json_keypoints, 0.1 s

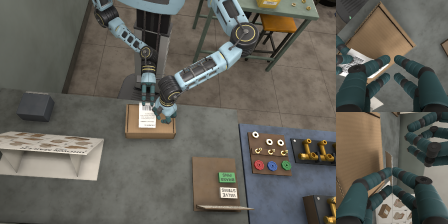R 444 107 157, 89 22 -40, 39 9 91, 0, tips 19 -6 130, 19 6 131, -19 6 130, -19 -6 130. L 498 190 177, 1 1 -100, 49 87 1, 5, tips 19 11 131, 19 -11 131, -19 -11 131, -19 11 131. Base. Camera 934 198 1062, -46 1 -89, -21 97 12
{"right": {"points": [337.5, 80.3, 205.2, 440.1, 105.6, 147.5, 448.0, 107.5, 165.8], "thumb": [18.6, -5.6, 130.0], "index": [18.6, 5.8, 130.8], "middle": [-18.6, 6.0, 130.0], "ring": [-18.6, -5.6, 129.8]}, "left": {"points": [497.5, 189.7, 296.8, 504.6, 201.6, 176.9, 492.1, 179.3, 176.6], "thumb": [18.5, 11.0, 131.2], "index": [18.6, -10.7, 131.2], "middle": [-18.6, -11.0, 130.8], "ring": [-18.6, 11.2, 131.1]}, "base": [0.0, 0.0, 0.000]}

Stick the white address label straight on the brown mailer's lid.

{"right": {"points": [336.9, 80.2, 189.6, 439.5, 105.4, 131.9, 447.4, 107.3, 150.2], "thumb": [18.6, 2.1, 126.4], "index": [18.6, -10.6, 122.2], "middle": [-18.6, -8.3, 122.9], "ring": [-18.6, 6.2, 124.0]}, "left": {"points": [504.6, 161.4, 285.0, 511.8, 173.4, 165.1, 499.2, 150.9, 164.9], "thumb": [18.5, 11.5, 130.8], "index": [18.6, -10.7, 131.3], "middle": [-18.6, -11.3, 131.0], "ring": [-18.6, 11.6, 131.2]}, "base": [0.1, 0.0, 0.000]}
